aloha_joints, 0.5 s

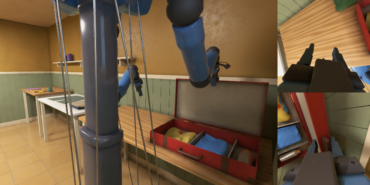R joints -7 42 84 -3 -99 -86, 725 -145 1216, 45 1 -89, 89 3 45, 42. L joints 19 -4 131 0 -94 -50, 469 349 1119, 52 17 -84, -40 -81 -42, 60. Torso joints 844. Base. Camera -401 -464 1308, 72 68 -16, 69 -73 0
[0.335, -0.063, 2.286, 0.005, -1.646, -0.880, 0.63, -0.125, 0.727, 1.467, -0.047, -1.732, -1.494, 0.45, 0.844, 0.000, 0.000, 0.000]

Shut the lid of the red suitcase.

[0.334, -0.064, 2.288, 0.005, -1.647, -0.880, 0.63, -0.137, 0.550, 1.773, -0.056, -1.823, -1.490, 0.44, 0.844, 0.000, 0.000, 0.000]
